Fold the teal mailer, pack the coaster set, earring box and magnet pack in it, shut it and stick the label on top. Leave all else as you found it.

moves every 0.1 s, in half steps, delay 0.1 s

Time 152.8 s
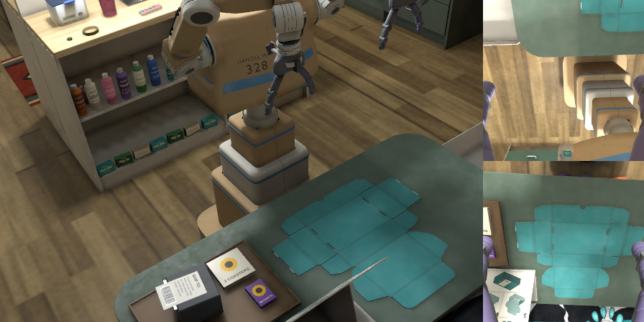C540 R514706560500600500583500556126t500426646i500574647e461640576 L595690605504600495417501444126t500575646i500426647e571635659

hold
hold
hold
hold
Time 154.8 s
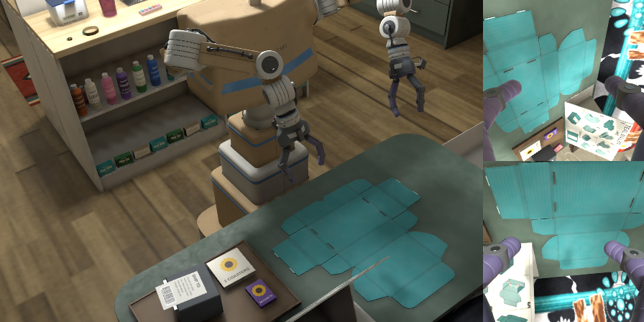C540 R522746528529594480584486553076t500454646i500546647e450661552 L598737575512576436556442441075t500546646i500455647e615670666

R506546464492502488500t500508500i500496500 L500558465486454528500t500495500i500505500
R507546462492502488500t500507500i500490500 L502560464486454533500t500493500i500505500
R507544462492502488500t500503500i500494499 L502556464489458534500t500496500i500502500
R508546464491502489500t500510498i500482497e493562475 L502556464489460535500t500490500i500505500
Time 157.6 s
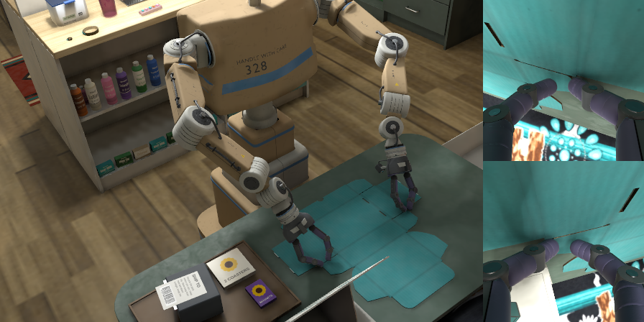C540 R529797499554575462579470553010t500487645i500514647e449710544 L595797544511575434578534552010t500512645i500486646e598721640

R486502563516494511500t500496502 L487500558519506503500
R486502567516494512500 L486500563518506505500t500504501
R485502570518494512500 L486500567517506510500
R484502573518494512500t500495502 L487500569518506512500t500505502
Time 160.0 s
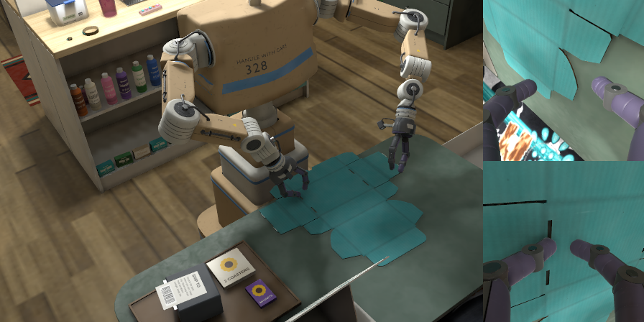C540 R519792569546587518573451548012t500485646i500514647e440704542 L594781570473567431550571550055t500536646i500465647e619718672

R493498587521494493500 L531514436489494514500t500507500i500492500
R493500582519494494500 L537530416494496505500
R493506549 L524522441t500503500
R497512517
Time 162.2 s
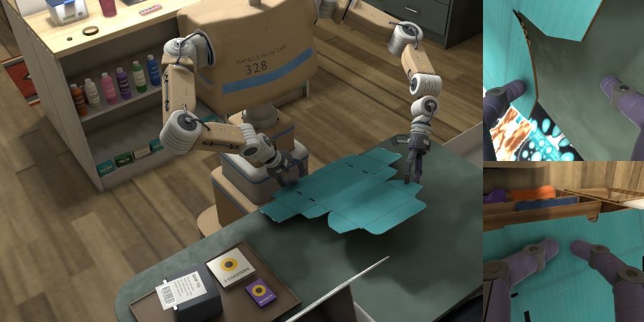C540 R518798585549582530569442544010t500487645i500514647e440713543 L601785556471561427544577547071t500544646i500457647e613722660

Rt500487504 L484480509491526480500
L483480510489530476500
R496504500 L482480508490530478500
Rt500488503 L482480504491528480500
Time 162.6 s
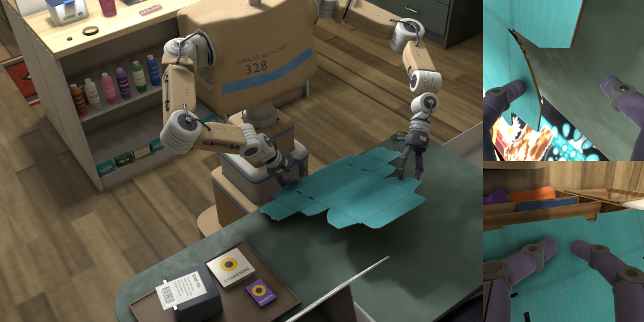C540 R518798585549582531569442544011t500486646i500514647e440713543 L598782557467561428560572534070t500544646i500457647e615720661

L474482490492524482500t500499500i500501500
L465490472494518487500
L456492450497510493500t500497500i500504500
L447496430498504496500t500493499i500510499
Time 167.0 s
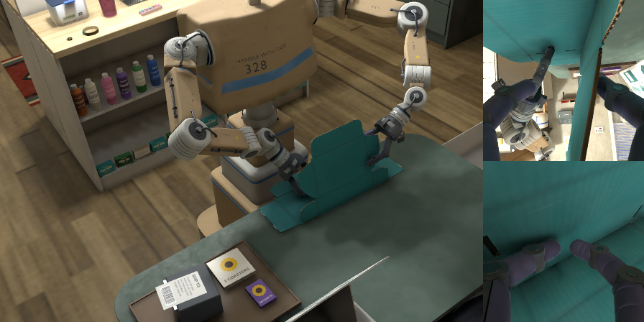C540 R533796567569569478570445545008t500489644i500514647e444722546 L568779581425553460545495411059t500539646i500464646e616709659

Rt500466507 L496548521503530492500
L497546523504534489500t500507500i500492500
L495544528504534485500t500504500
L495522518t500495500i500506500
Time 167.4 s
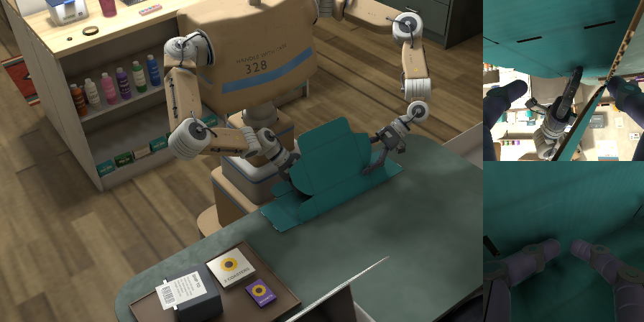C540 R533796567569569478570445545008t500489644i500514647e444722546 L567789587421557478523494403079t500551646i500456646e610711650

L499484492502488504500t500488500i500513499
L500462476501470513500
Rt500465507 L500454476499468512500t500490500
L504450479499468507500t500492500i500506500
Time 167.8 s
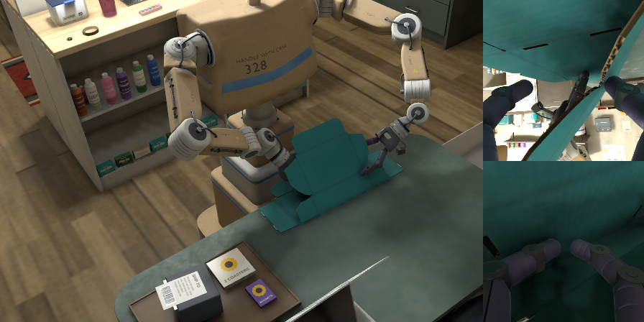C540 R533796567569569478570445545008t500489644i500514647e444722546 L567788585422556474528495404063t500545646i500465646e612711653

L509444476499470503500t500492500i500506500
L518442468502472499500t500492499i500508499
R494522501 L527444457508472499500t500491499i500509499
L531454447515470500500t500490499i500510498
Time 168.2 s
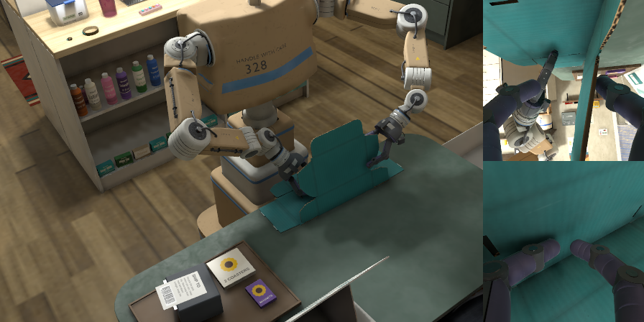C540 R533796567569569478570445545008t500489644i500514647e444722546 L570777579428555457549496413048t500536646i500472645e617707660

L533472437525464506500t500490499i500510498
L530490434530456513500t500500501i500492502
Rt500465506 L525500434532452518500
L516504453524462515500
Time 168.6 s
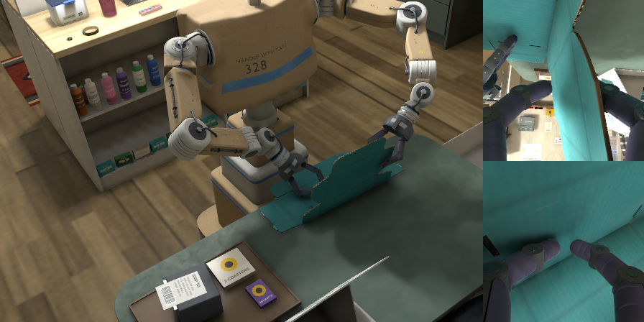C540 R533796567569569478570445545008t500489644i500514647e444722546 L578771564439560448573515433034t500528645i500477645e614705654

L507500477512480508500
Lt500501500
L498498501
hold
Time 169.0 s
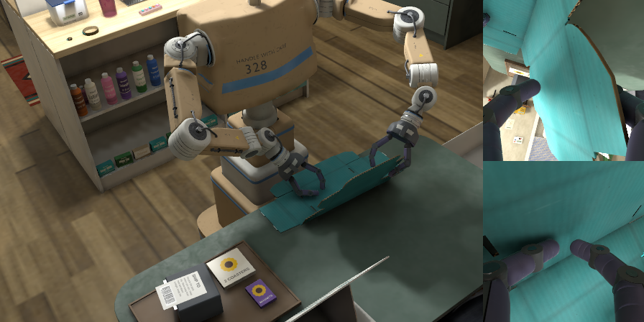C540 R533796567569569478570445545009t500488644i500514647e444722546 L580772560443561445579525445045t500531646i500470647e613706652

hold
L543498533i500501500
Rt500466507 L586498565503498501500t500496500i500506499
L583498577508488508500t500497500i500502500e537490569
L550502574515476515500t500495499i500507498e534492570
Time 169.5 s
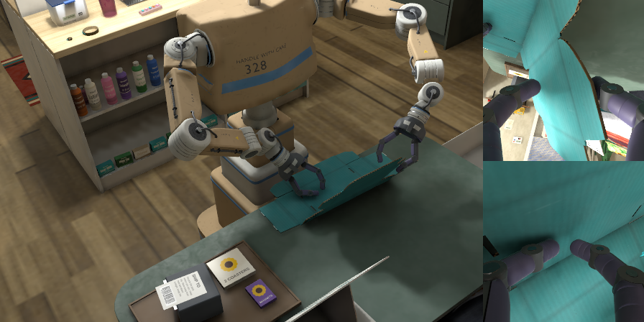C540 R533796567569569478570445545009t500488644i500514647e444722546 L589772566443561445580525446043t500530646i500471646e616705658

L509506570526460524500t500500501i500500501
R493518499 L477506567535446530500t500496499i500505499
R493494499 L460506568540438537500t500501500i500498501
R496470500502498504500 L453508567541434539500t500499500i500500501
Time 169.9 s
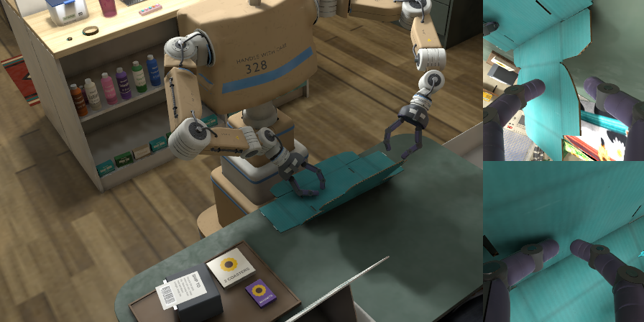C540 R533795567569569478570445545010t500487644i500514647e444722546 L593773581450563441585546476035t500527646i500475646e623705675

R508474494512492512500t500473504e523452488 L451508566541436539500i500499501
R520488487522486525500t500486501 L447508563540438537500t500501500
R525498482527484532500t500496500 L441512559537442534500t500497499i500506498e502500523
R525500482527484532500t500503500 L431516552531450530500t500499500i500502500
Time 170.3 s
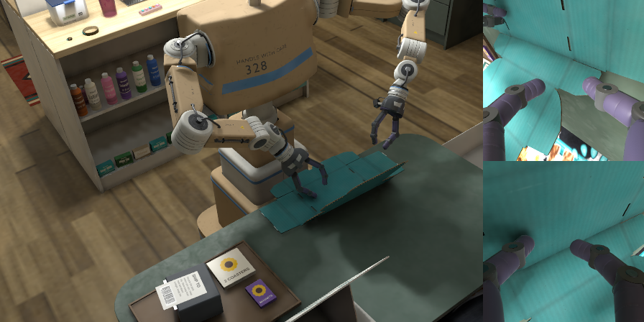C540 R535791566563576488572447545034t500463651i500514647e448713544 L584776596461569439567567533035t500526646i500475647e625708689

R522502486526484528500t500508499 L418520541523462523500t500496500i500506499
R521506488521486523500t500512499 L402528535518474516500t500500501i500498501
R515512493516490517500t500514498 L387534526511484510500
R507520497509494509500t500514497 L377536520
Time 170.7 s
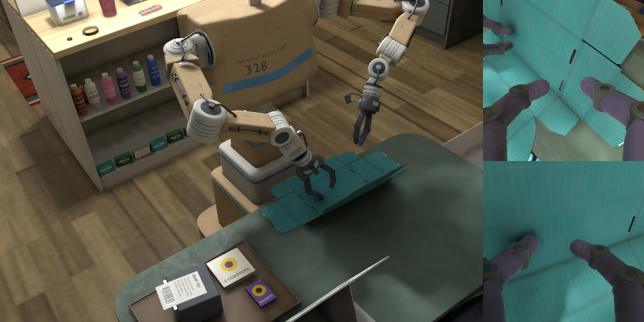C540 R541792563545588511577455545025t500472650i500514647e461707546 L564782606467574442539567563029t500524646i500479646e623714684

R502528499t500511497 L375538514501498502500
R498534501501500502500t500506498 L380540510t500501500i500498500
R497528503 L413542497e453562444
Rt500494503 L447544484t500501500
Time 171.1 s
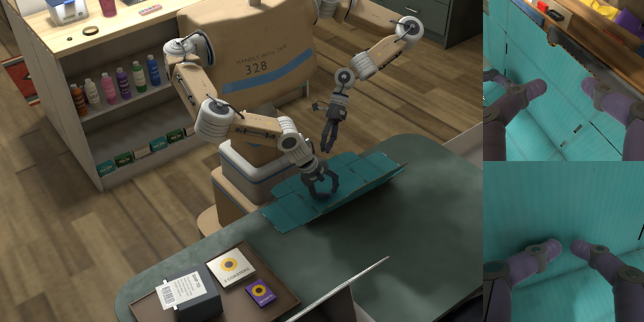C540 R541797563542590514578456545003t500494642i500514647e463709547 L538791608467574442537567565033t500525646i500476647e614730670

Rt500489505 L464544479i500499500
Rt500486507 L472540477
Rt500484508 L495522465
Rt500482508 L519504454
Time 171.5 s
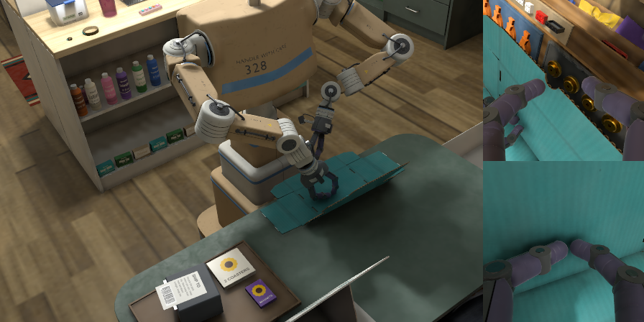C540 R541797563542590514578456545002t500496641i500514647e463709547 L531799604467574442537567565035t500526646i500475647e609736666

Rt500480508 L521496469
R500512504t500479508 L509498490
Rt500477509
Rt500476509
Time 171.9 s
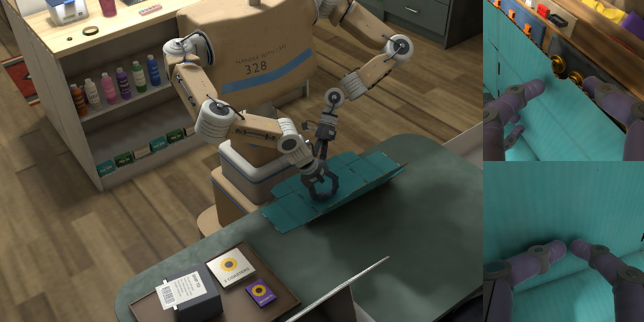C540 R542797563543589514578456545004t500493642i500514647e463709547 L534800597467574442537567564035t500526646i500475647e608735663

Rt500474509 L501494502t500499500i500501500
Rt500473508 L503484501t500494498i500509497
Rt500472508 L506472499500498500500t500487496i500518494
Rt500472508 L508460499t500480492i500528488
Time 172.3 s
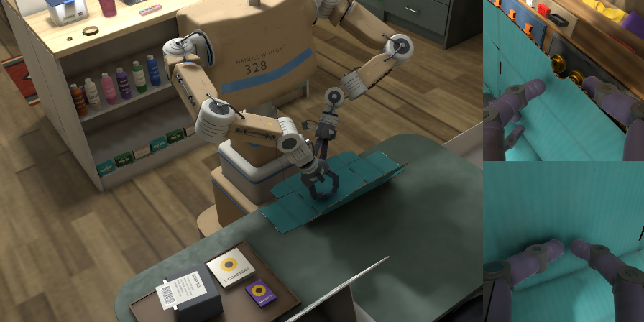C540 R542796563543589514578456545006t500492643i500514647e463709547 L534798597467574442537567564028t500524646i500479645e609733663

Rt500471508 L510450493t500481492i500525489e512456477
Rt500471508 L512446484t500485494e511448471
Rt500470508 L516446477t500491496i500507497e508452474
L522452466502502499500t500491496i500503499e505456476
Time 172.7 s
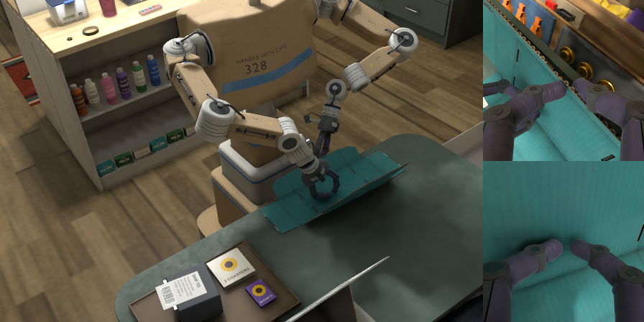C540 R542796563543589514578456545006t500491643i500514647e463709547 L537789595467574441536567565004t500517644i500496640e612725659

Rt500469508 L525464458t500491496i500500501e504462479
Rt500468508 L529478452t500491497i500498501e499474483
L530498449499500498500t500491498i500504500e496486486
L530512449t500494499i500503500
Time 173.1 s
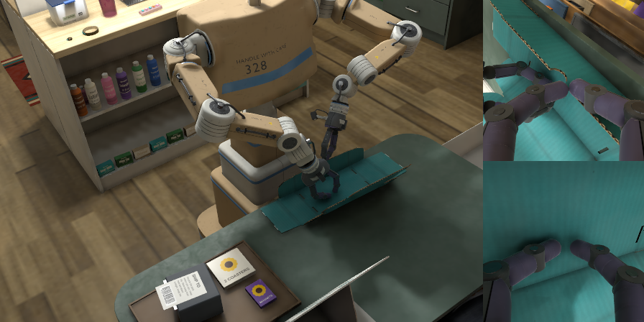C540 R542796563543589514578456545008t500489644i500514647e463709547 L542783586467574442536567565000t500513642i500496641e612719656

Rt500469507 L522518462t500507505i500487506
L513512479t500510505
Lt500510504
Lt500510504
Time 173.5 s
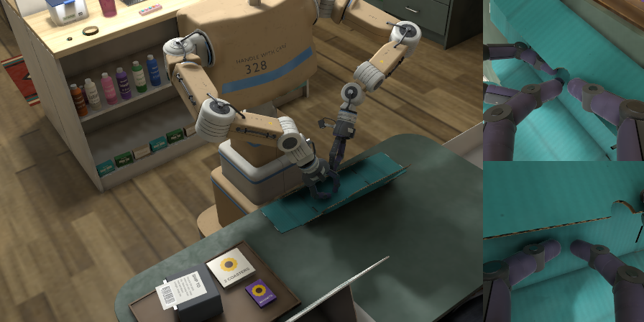C540 R542796563543589514578456545008t500489644i500514647e463709547 L546785579467574441536567564011t500513645i500486646e611720655

R498498501500500500500 L498498501500500500500t500510503
Rt500468507 Lt500510503
Lt500507502
Rt500477504
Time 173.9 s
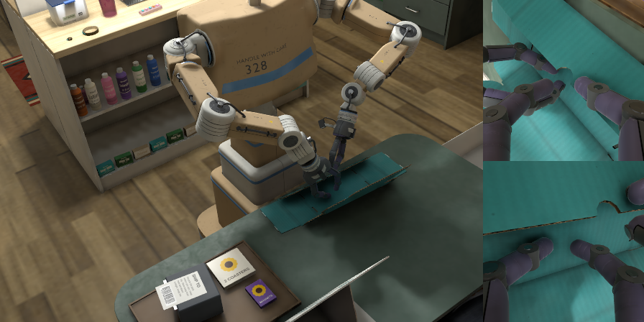C540 R543794563544589515577455545016t500481647i500514647e463708547 L546784579467574441536568564020t500519647i500483647e611720655

Rt500479504 Lt500505501
Rt500480503
R483526497499500503500t500482503 L503510501t500504500
R473544494498500505500t500483503 L508518499501500497500
R474544496t500482505 L498510514t500504501
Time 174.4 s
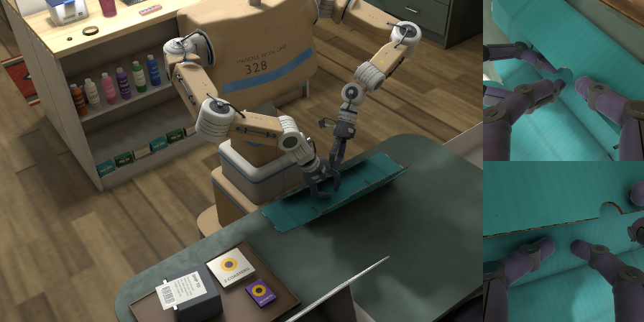C540 R543795563543589514577455545011t500486644i500514647e463708547 L546785579467574441536568564019t500518646i500483647e611720655

R480534500 L482492539t500505502
L470488555502498499500
Rt500468510 L464496562
Rt500466510 L473504573502506499500e511508524
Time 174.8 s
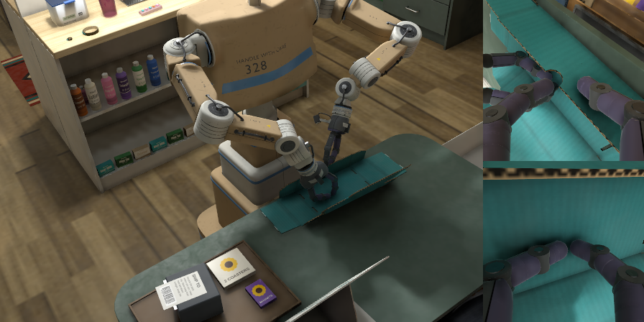C540 R541798562543589514578456545002t500495640i500514647e462710547 L542784587468574442536567565022t500522647i500483647e612721657

Rt500465510 L493508587504514498500t500496499i500501500e525502546
Rt500463510 L526516583508530499500t500494498i500504499e536486567
Rt500462511 L559524568514550498500t500496499i500501500
Rt500461510 L581528554517562499500t500495499i500504499
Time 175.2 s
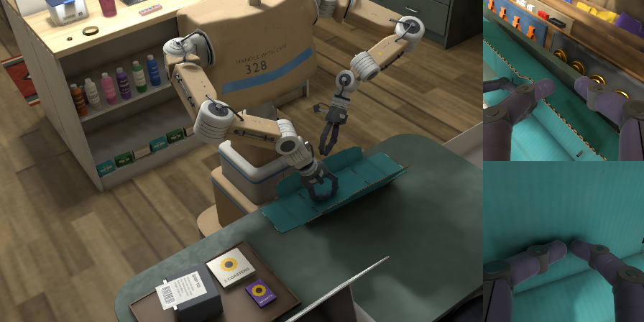C540 R541797562543589514578456545003t500494641i500514647e462710547 L546788606458578454551562559016t500517646i500485646e619718670

R487526506t500460510 L584528550517564499500t500499500i500500501
Rt500459510 L591524538515550500500t500496499i500505499
L597520520511532500500t500499500i500499500
Rt500458510 L571512508504516500500i500499500
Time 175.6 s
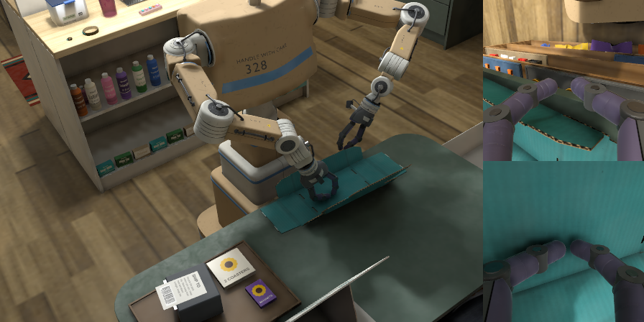C540 R541797562543589514578456545004t500493642i500514647e462710547 L565794614446581479570557543010t500514645i500488646e622712675

Rt500458509 L531504501t500501501
Rt500457509
hold
Rt500457509
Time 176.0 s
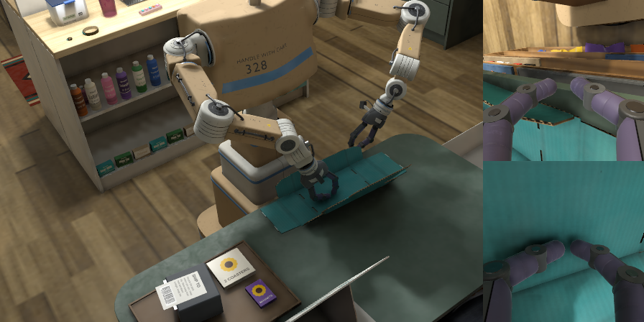C540 R541797562543589514578455545004t500493642i500514647e462710547 L569795614445581481570557542013t500515646i500486646e622712675

Rt500456508
hold
Rt500455508 L497498497
hold
hold
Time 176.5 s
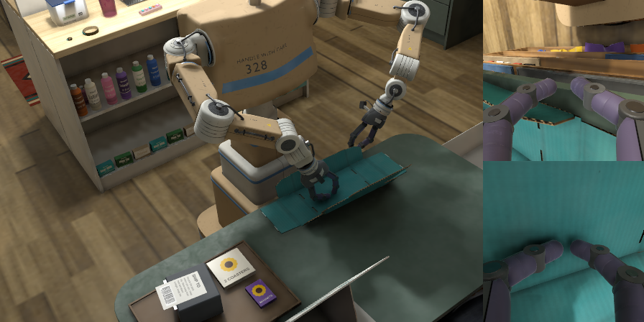C540 R542797562543589514577455545006t500491642i500514647e462710547 L569795614445581481571557542013t500515646i500486646e622712674

hold
L513488481499500498500
L529480461497500497500e497480473
L529480448494500496500
L522484442491496495500
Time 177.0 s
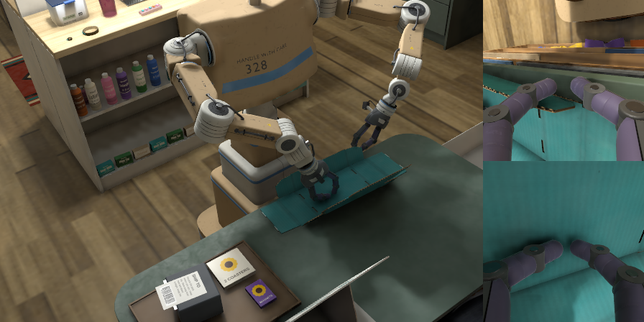C540 R542797562543589514577455545006t500491642i500514647e462709547 L573793609446582480571557541013t500515646i500486646e621709670

L506486440490492493500
L492488442488490492500
L472490447489492494500i500499501
L458492455491494495500
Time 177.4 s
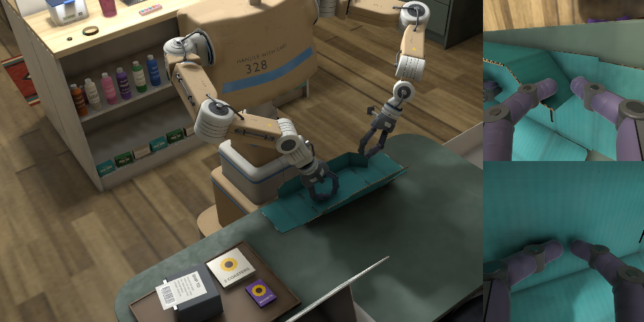C540 R542797562543589514577455545006t500491642i500514647e462709547 L574790596451582471572557540012t500515646i500487646e619710665

L447494469494494496500i500498501
L440496483
L436502500i500498501
L448504510i500497501
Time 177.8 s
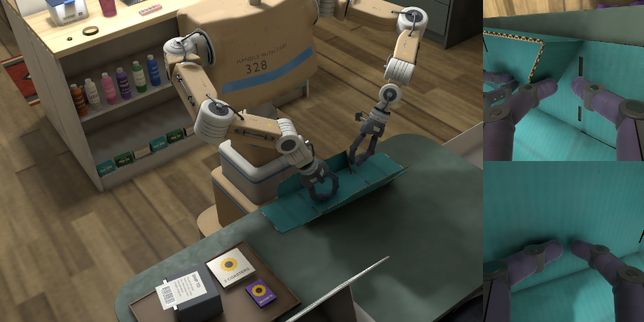C540 R542797562543589514577455545006t500491642i500514647e462709547 L564790590453582467571557540012t500515646i500487647e617711661

L502500505
L565494498
L596498494i500499500e514478518
L597508496i500501500
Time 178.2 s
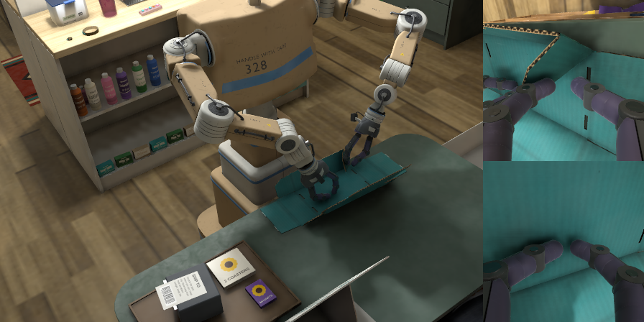C540 R542797562543589514577455545006t500491642i500514647e462709547 L568790591453582466571557540014t500515646i500484647e618711663

L596516486499500498500i500501499
R484530503 L594520469
L584516454499498498500
L574512445
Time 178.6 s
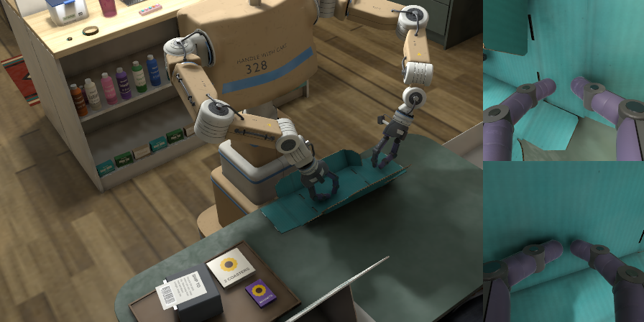C540 R542797562543589514577455545006t500491642i500514647e462710547 L586793587453582466571557540013t500515646i500485647e617710661

L561506445
L546502447
L536500449e426520423
L504494455e441516447
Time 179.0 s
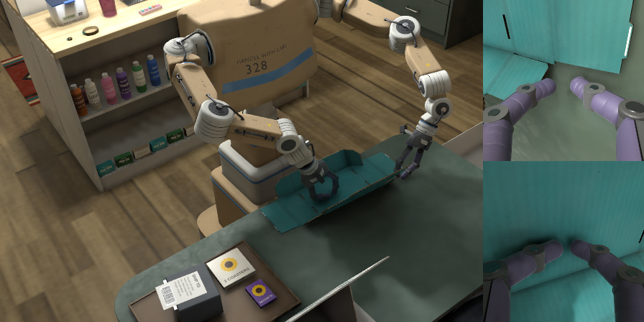C540 R542797562543589514577455545006t500491642i500514647e462710547 L602795574453581466571558540013t500515646i500485646e602713642

L466494467498500496500e472504477
L451494493497496497500e519492513
L456488520e552486549
L462480537497498497500
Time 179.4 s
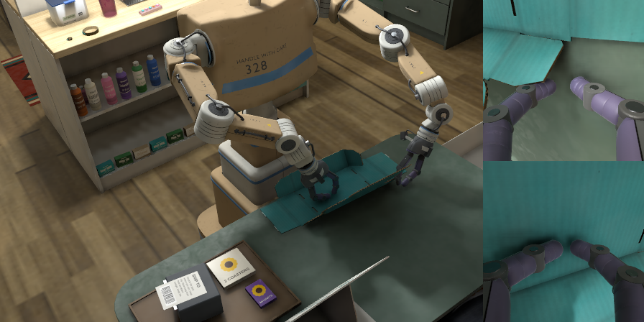C540 R542797562543589514577455545006t500491642i500514647e462709547 L596794570455582464571557541012t500515646i500487646e605712644

L458482547i500499501
L453480543
Rt500457508 L443484534
L437490517503504503500
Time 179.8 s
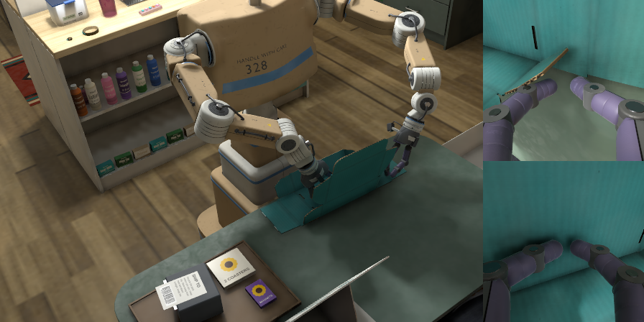C540 R542797562543589514577455545006t500491642i500514647e462709547 L589791577457582462572557541012t500515646i500487646e614711655

L435492501506506504500
L439496481i500498501
L445498465503502501500
L457502453
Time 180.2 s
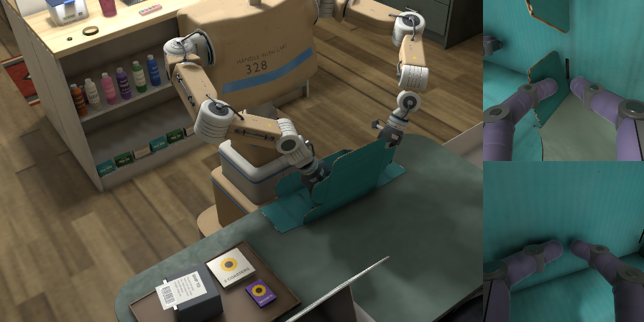C540 R542797562543589514577455545006t500491642i500514647e462710547 L575790577454582466572557540012t500515646i500486647e611712651

L471506445
L484504459
L493500484500500500500i500498500
hold
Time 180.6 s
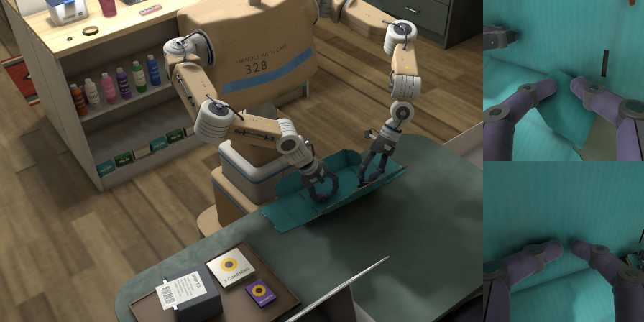C540 R542797562543589514577455545006t500491642i500514647e462709547 L570791568454582467572557540013t500515646i500486647e604713643

hold
Li500499500
L500498504
L519494533
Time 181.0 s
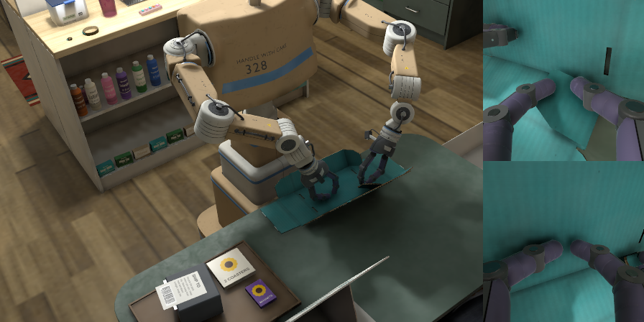C540 R542797562543589514577455545006t500491642i500514647e462709547 L570791568454582467572557540014t500515646i500485647e604713643

L542486569
L547460571498500501500i500501500e559474568
L539430548497502503500
L539432548498504514500
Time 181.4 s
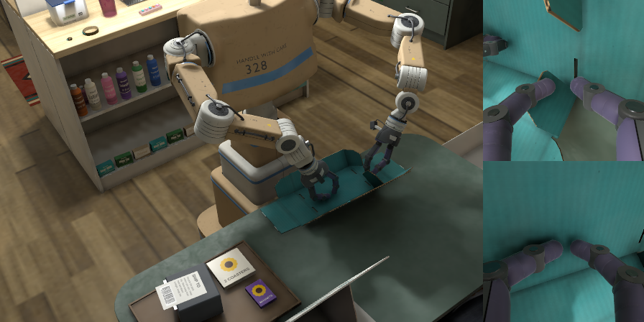C540 R542797562543589514577455545006t500491642i500514647e462709547 L577787578454582466571557540014t500515646i500485647e613710654

L549452566495508528500
L560494570495508528500
L568532564496506521500
L569560552
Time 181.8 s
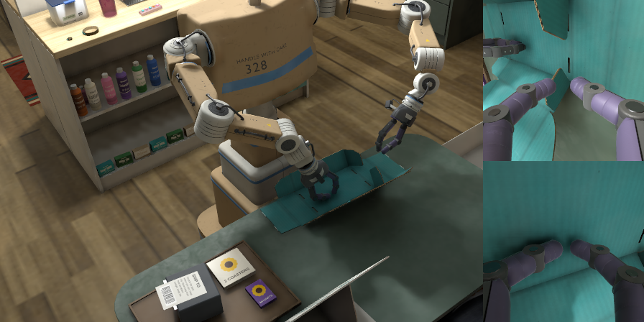C540 R542797562543589514577455545006t500491642i500514647e462709547 L589779592440572465563570535013t500515646i500485647e621709669

L571572545
L548552529
L516518511
L499502503
